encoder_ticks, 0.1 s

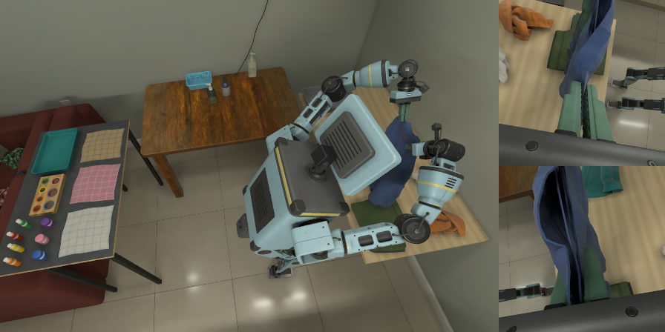R joints 126 7 -61 63 -71 85 -26, 534 79 1278, 0 67 -74, 100 1 1, 7. L joints 149 35 -94 60 -41 99 -50, 532 194 1333, 1 -57 -82, -100 -1 0, 5. Torso joints 440. Base. Camera -221 -523 2207, 5 55 -83, 99 -14 -4
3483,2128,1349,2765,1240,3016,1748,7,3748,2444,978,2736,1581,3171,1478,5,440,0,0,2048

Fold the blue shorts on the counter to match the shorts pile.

3484,2129,1350,2765,1240,3017,1748,6,3748,2444,977,2736,1580,3172,1479,0,440,0,0,2048
